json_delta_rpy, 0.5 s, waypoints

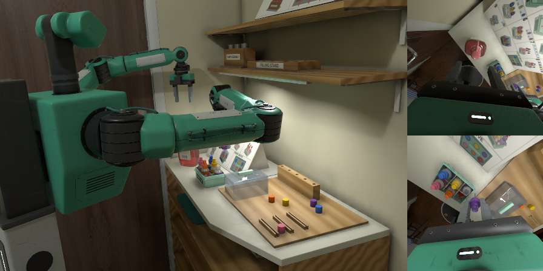R 628 -61 971, -1 -1 -100, 43 -90 1, 24. L 699 253 1129, 1 -1 -100, 33 -94 1, 64. Base. Camera -316 -936 1347, 67 70 -25, 71 -70 -6

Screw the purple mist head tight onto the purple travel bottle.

{"right": {"position": {"x": -15.3, "y": 32.1, "z": -10.2}, "rotation": {"roll": -0.1, "pitch": 0.2, "yaw": 20.5}, "grip": 0.00}, "left": {"position": {"x": 0.2, "y": 0.4, "z": -0.2}}}
